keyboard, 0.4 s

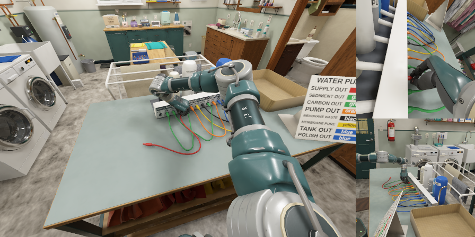R 19 482 562, 1 99 16, 100 1 -7, 0, tips 15 37 125, 23 51 126, 6 53 126, -10 43 56, -22 42 51. Base. Head -36 43. Camera 1381, 0 68 73, 100 0 0

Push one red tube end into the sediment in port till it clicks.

> d4 f2 s5 k1 q6 l1 x1
